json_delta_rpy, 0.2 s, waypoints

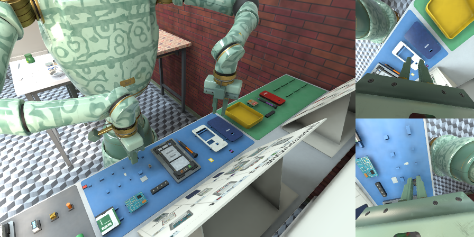R 380 -117 40, 0 -1 -100, -100 1 0, 10. L 434 204 113, 1 0 -100, 87 50 1, 20. Base. Camera 793 -236 542, -62 45 -64, 59 80 -1

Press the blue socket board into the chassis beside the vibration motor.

{"right": {"position": {"x": -0.4, "y": 48.4, "z": -0.3}, "rotation": {"roll": 0.1, "pitch": -0.1, "yaw": 0.1}, "grip": 0.05}, "left": {"position": {"x": 0.1, "y": 0.1, "z": -0.1}}, "base": {"forward": 0.2, "left": 0.0, "turn_left": 0.0}}
